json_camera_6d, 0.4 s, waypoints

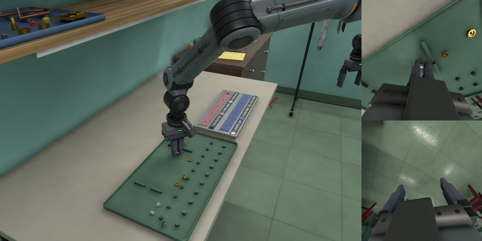R 844 -187 1354, 1 85 52, 97 -12 19, 94. L -14 112 985, 0 85 53, 92 -21 34, 12. Base. Camera 627, -1 -85 -52
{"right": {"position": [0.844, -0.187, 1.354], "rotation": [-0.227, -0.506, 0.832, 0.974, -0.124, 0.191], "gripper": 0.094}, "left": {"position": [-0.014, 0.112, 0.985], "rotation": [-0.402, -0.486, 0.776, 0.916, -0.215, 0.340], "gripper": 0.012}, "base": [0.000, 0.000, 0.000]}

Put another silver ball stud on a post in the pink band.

{"right": {"position": [0.844, -0.186, 1.354], "rotation": [-0.227, -0.506, 0.832, 0.974, -0.124, 0.191], "gripper": 0.094}, "left": {"position": [-0.014, 0.104, 0.979], "rotation": [-0.402, -0.486, 0.776, 0.916, -0.215, 0.340], "gripper": 0.007}, "base": [0.000, 0.000, 0.000]}
